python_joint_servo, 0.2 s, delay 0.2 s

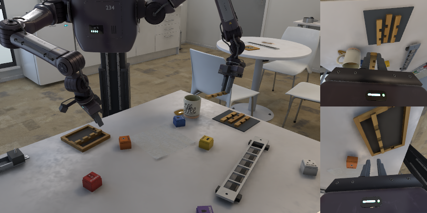R joints 80 18 -100 82 -72 16 28, 417 7 95, -32 24 -92, -78 -61 12, 19. L joints -5 127 -90 107 31 32 48, 169 571 138, 35 -23 -91, 79 60 15, 19. Torso joints 735. Base. Camera 1435 242 640, -91 1 -42, 1 100 1
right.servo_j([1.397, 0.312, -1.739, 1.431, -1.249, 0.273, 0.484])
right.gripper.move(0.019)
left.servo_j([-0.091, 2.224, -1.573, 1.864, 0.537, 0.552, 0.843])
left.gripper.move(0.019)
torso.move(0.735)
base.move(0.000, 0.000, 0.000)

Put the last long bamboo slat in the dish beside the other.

right.servo_j([1.436, 0.192, -1.732, 1.335, -1.247, 0.376, 0.770])
right.gripper.move(0.026)
left.servo_j([-0.083, 2.260, -1.499, 2.104, 0.619, 0.355, 0.582])
left.gripper.move(0.000)
